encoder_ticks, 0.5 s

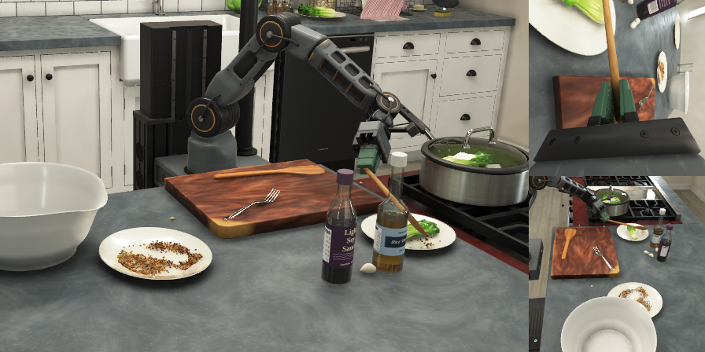R joints -32 30 94 -68 65 -138, 583 138 1031, 57 -64 -52, 13 -55 82, 11. Torso joints 470. Camera 2032 -1020 1638, -81 49 -33, 50 86 5
1686,2392,3114,1279,2793,477,11,470

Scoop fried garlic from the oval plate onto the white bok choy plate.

1664,2432,3115,1174,2872,419,0,470
